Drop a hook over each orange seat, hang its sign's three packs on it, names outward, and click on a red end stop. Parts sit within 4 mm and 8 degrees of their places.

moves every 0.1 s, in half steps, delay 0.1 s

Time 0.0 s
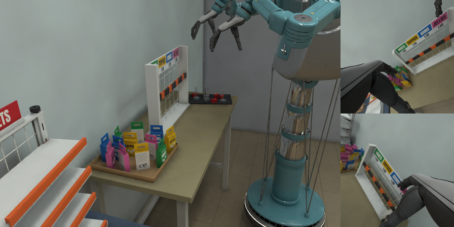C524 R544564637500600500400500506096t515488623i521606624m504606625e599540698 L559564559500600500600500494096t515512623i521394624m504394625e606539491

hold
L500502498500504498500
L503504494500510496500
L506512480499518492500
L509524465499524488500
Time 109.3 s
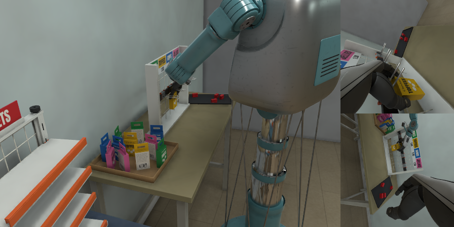C524 R630607654494585552400497494024t515520624i515574626m506543574e700512610 L500634610465593512465499406060t516492625i524417625m506417625e509573513

hold
hold
hold
hold
L519498492
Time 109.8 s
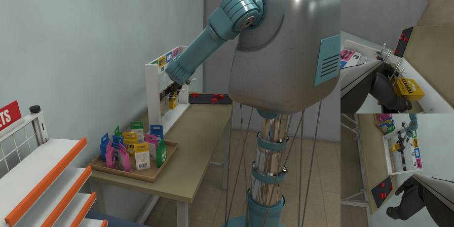C524 R630607654494585552400496494024t515520624i515574626m506543574e700512610 L500634610465593512465499406070t516496625i524411625m506411625e508573513

L541496486
L562494477
L575492472
L579490471
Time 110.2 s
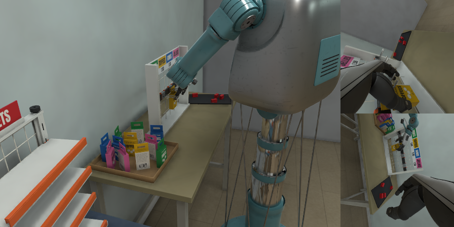C524 R630607654494585552400497494024t515520624i515574626m506543574e700512610 L510633607465593512465499406070t516496625i524411625m506411625e510576509

L577490467t499501499i500499500m500499500
L559494447506498501500
L533500423512496501500
L500506406512496503500
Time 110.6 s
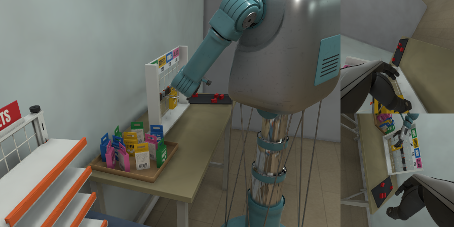C524 R630607654494585552400496494024t515520624i515574626m506543574e700512610 L524631597464592514466501406071t515496624i524410625m506410625e513582501

L474510401510496505500
L463512400509498507500
L460514402507500509500
L458514402507500511500
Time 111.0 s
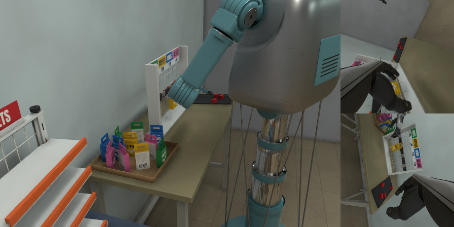C524 R630607654494585552400496493024t515520624i515574626m506543574e700512610 L519633577461590521468508406072t515497624i524410625m506410625e511583478

L458514402507500511500
L458512402507500513500
L458510402507502513500
L458508402505502512500e500448414
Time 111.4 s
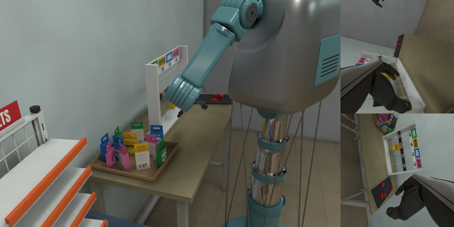C524 R630607654494585552400496493024t515520624i515574626m506543574e700512610 L510635556453585526467510406072t515497624i524410625m506410625e509577456

L458504402505502512500e505446418
L458500402503502512500e515448423
L458498404501502512500e523448426
L458496404501500512500e528450432
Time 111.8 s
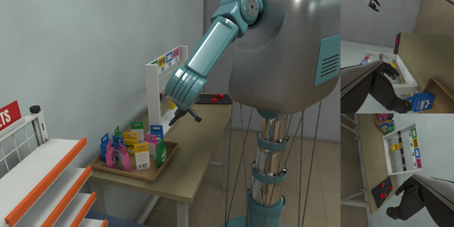C524 R630607654494585552400496493024t515520624i515574626m506543574e700513610 L501635535447580529464510407072t515497624i524410625m506410625e510565438

L456496404499500512500e538456437
L454500408495502512500e541462445
L455508416493502511500e540474459
L465522439493500509500e528492480
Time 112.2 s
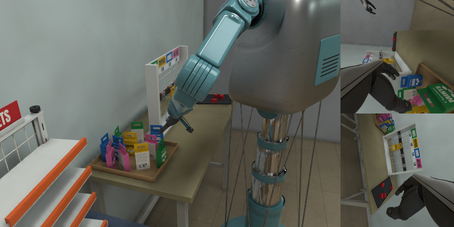C524 R630606654494585552400496493024t515520624i515574626m506543574e700512610 L491635516441576529462506408072t515497624i524410625m506410625e517556425

L479530466491498507500e516508495
L491522487e506510503
hold
hold
